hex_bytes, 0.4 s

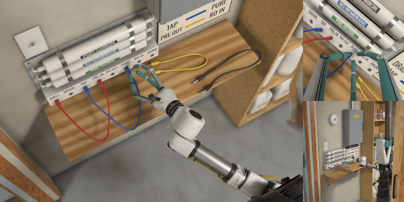R -56 1192 681, -62 20 76, 75 -11 65, 25, tips 0 -19 200, 16 10 200, -17 10 199. Base. Camera 2092, 0 90 43, 100 0 0

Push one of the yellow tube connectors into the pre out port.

6F69587D2AC47AA5E8DAC800800800800800800800800800800800800
